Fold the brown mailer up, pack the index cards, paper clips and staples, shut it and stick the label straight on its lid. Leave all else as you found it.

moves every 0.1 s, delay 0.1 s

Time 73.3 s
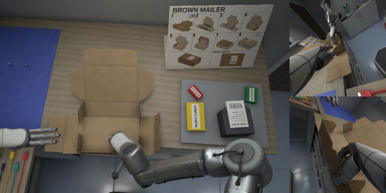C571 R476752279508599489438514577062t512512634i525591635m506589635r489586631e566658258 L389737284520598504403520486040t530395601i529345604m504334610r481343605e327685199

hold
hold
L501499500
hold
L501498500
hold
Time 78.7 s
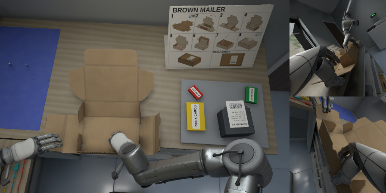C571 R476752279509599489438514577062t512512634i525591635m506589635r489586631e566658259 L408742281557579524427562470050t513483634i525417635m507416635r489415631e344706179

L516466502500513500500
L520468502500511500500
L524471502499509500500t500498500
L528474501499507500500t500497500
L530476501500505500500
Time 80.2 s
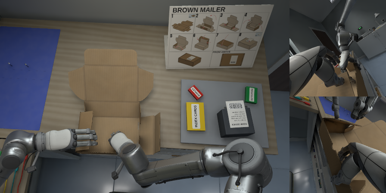C571 R476752279509599489438514577062t512512634i525591635m506589635r489586631e566658258 L447721281560579509422561488051t513483634i525417635m507416635r489415631e350707204

L510507500
hold
L501500500
hold
L499499500t500501500i500499500m500499500
L487493500t499506500i500495500m500496500r500496500
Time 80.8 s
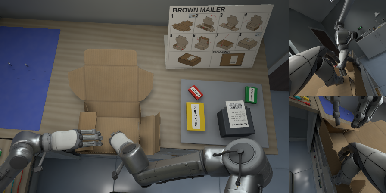C571 R476752279509599489438514577062t512512634i525591635m506589635r489586631e566658258 L451724281560579510422561488048t514480634i525417635m507416635r489415631e353709205

L474487499t498511500i500492500m500493500r500493500
L467487496499495502500t497517499i500490500m500490500r500490500
L468491494498490505500t497519499i500490500m500489500r500489500
L476495494496486507500t497519498i500489500m500489500r500489500
L485496496494485506500t497517498i500489500m500489500r500489500
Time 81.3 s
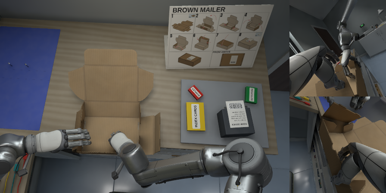C571 R476752279509599489438514577062t512512634i525591635m506589635r489586631e566658258 L438719280557581513421558481075t511496634i525405636m507405635r489405631e344703198

L496495499492485505500t498515497i500489500m500489500r500490500
L503495502490485504500t498511497i500491500m500489500r500491500
L507495504488485504500t500503499i500491497m500490498r500489498
L508495504488485504500t500500499i500492496m500491497r500490497
L507495504488486503500t500498499i500493496r500493497
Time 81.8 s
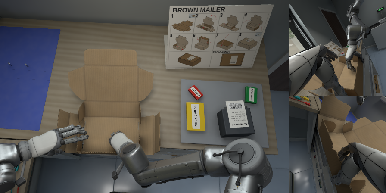C571 R476752279508599489438514577062t512512634i525591635m506589635r489586631e566658258 L435717280545588512426545451104t508518630i525389635m507387635r489388631e345706193

L506496506488486503500t500499499
L505498509488486503500i500495497
L504501512488486502500i500495497e523512515
L502504515488486501500i500496497
L501505517488487500500i500496497
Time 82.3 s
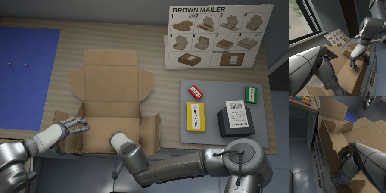C571 R476752279508599489438514577062t512512634i525591635m506589635r489586631e566658258 L437716284539592502441527424104t508516629i524386634m507382633r489381628e356713199

L500506518487487500500i500496497
L500507519487486500500i501496497
L500507520488486500500i501496497
L499507521488486499500i501496497
L499509524488486498500i500495497
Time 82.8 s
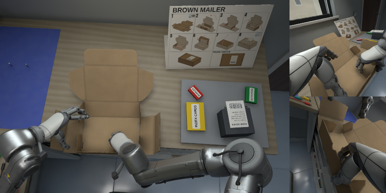C571 R476752279508599489438514577062t512512634i525591635m506589635r489586631e566658258 L437720293541591491460509409104t508516629i525386634m507382632r489381628e365715208

L498512529489486497500i500495497
L497515537490486496500i500495497
L497517540491487495500i500496497
L498511526495491497500i500496497
hold
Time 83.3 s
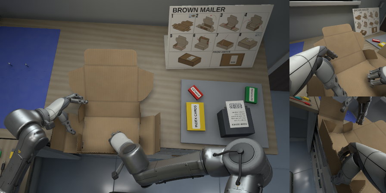C571 R476752279508599489438514577062t512512634i525591635m506589635r489586631e566658258 L436727311551584482486487402104t508516629i524386634m507382632r489381628e374715219

L500499500i501496497
Li501496497
L500501499i501496497
L500504495i500496497
L499507491i500496497
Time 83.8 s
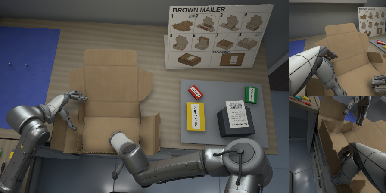C571 R476752279508599489438514577062t512512634i525591635m506590635r489586631e566658258 L435728313552584483490487401104t508516629i525386634m507382632r489381628e375715220

L499509488i500496497
L499509487i500496497
L499506486i500496497
L500504485i500496497
L501501485i501496497
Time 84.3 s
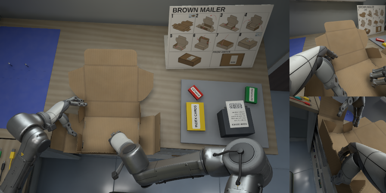C571 R476752279508599489438514577062t512512634i525591635m506589635r489586631e566658258 L434732307552584483490487401104t508516629i524386634m507382632r489381628e374717213

L502499485i501496497
L502498485i501496497
L501499485i500496497m499500499
L502500484500500500500i500496497
L502501483501500500500i500496497
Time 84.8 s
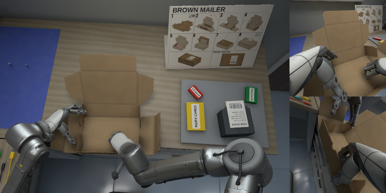C571 R476752279508599489438514577062t512512634i525591635m506589635r489586631e566658258 L435732300552584484490487401104t508516629i525386634m507381632r488380628e373719206

L502502483501499500500i500495497m499500500r501502501
L503504483i500495497
L503506483501500499500i501496497
L502508484502499500500i501496497m498501500
L504510488506496504500m498501501r501503500e514508476
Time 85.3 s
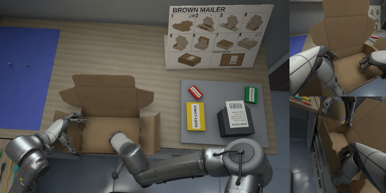C571 R476752279508599489438514577062t512512634i525591635m506589635r489586631e566658258 L435733291552584486491489401104t508516629i524386634m507381631r488380628e374722196

L507512493511494507500i500496497
L509513496513493510500i500496497
L509514498513494512500i500496497
L508514501511495513500i500496497m499500500r502500501
L506514502509497513500i500496497
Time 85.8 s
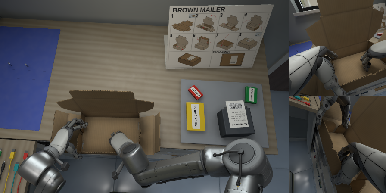C571 R476752279508599489438514577062t512512634i525591635m506590635r489586631e566658259 L438740287541591508501508400104t508516629i524386634m506381632r488382628e384726183

L505512502507498513500i500495497e507501497
L503510502505499511500i501495497e496499504
L502506501502499507500i501495497e494499506
L501503501i501496497r501500499e497500504
Li500496497r501499499
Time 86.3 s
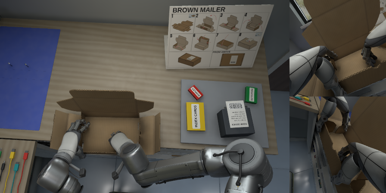C571 R476752279508599489438514577062t512512634i525591635m506590635r489586631e566658259 L439745288522595521502521402104t508516629i524386634m507381632r489382629e387727180

Li500496497
R504509497 Li500496497
R504503497t500501500i500499500m500501500r500502500 Lt500500501
R503495498t500499500i500500501m500502500r500505500
R502482499499500499500t499497500i500499500m500503500r500507500 Lm498502501
R501468499502499502500i500501500m500502500
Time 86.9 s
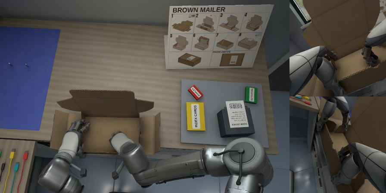C571 R476751278509599488438515577063t512513634i525593635m506590635r489587631e566656259 L439745288521596521503521402104t508517629i524386634m507381632r489381628e387727180

R503457497507499505500e521480494 Li500496497
R507450496511499509500t500499500e530483486 Lt500498500i500496497
R517455497513498511500 Li501496497
R528466499513497512500 Li501496497m499503500
R534474501513496513500 Li501496497
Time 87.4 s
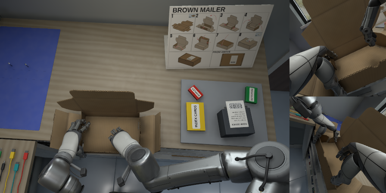C571 R480729279498600503436497576067t512510634i525593635m506593635r489593631e580648253 L439745289521596521502521402104t508516630i524386634m506380632r489381628e387727180

R537479502514495514500 Li500496497
R539481502514494514500 Li500496497
R539484502513493513500 Li500496497
R538490504511490512500 Li500496497
R537498506508486510500 Li500496497
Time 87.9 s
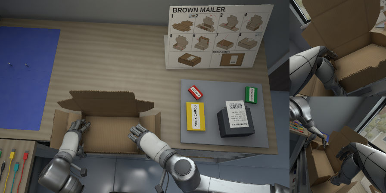C571 R498717281473593525433463565067t512510634i525593635m506593635r489593631e606652223 L439745289520596520503520402104t508515630i524386634m506381632r489381628e387727181

R535506507506484508500 Li500496497r501500501
R532511508504483507500 Lt500501500i501495497
R530513508503482506500 Li501495497m499502501
R527513509502481505500 Li501495497
R526514509502481505500 Li500496497
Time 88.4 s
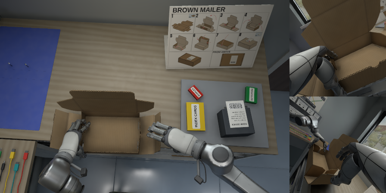C571 R513718285454585525425448542067t512510634i525593635m506593635r489593631e610668201 L439745289520596520503520402104t508516630i524386634m506381632r488381629e387727181

R525514510502482505500 Li500496497r502500499
R525518510501482504500 Li500496497
R523523511501482504500 Lt500499500i500496497
R516535514501484504500 Li500496497
R507544515500488503500
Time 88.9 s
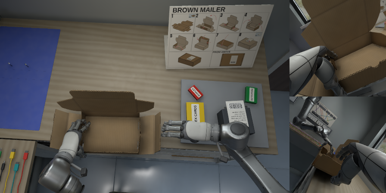C571 R528727290439579508422438510067t512510634i525593635m506593635r489593631e603675211 L440745289520596521503520402104t508516630i524386634m507381632r489381628e387727181

R501531509499493501500 Li501496497m498503501
R499512502 Li501496497
L500501500i501496497
Li500496497
Li500496497
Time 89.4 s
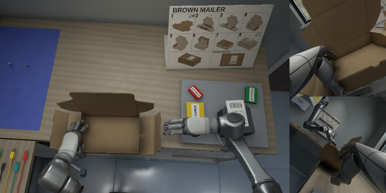C571 R530738294436577502423436501067t512510634i525593635m506593635r489593631e592682221 L439745288521596520502520402104t508516630i525386634m506382632r489381628e387726181

R498504500t500501500i500498500m500498500r500498500 Li500496497
R487503501t501504500i500495500m500495500r500495500 Li500496497r501499500
R475502503499500501500i500495500 Li500496497
R465499503t501504500i500495500m500495500r500495500 Li500496497m499502500
R462498502t501504500i500495500m500495500r500495500 Li501496497m499501500
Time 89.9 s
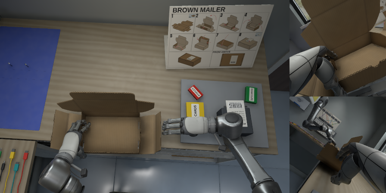C571 R527738295436577502423436501060t512512634i525589635m506588635r489589631e591682222 L440745288520596520502520402104t508516630i524386634m506382632r488381628e387726181

R462495502t501504500 Li501496497
R467491501t500500499i500499500m501500500r500498500 Lt500501500i501495497
R471489499t500506500i500496500m500498500 Li500495497
R472490496t501513498i499493499m500496499 Li500496497
R474495497500500501500t501517498i499491499m500495499 Li500496498m499501501
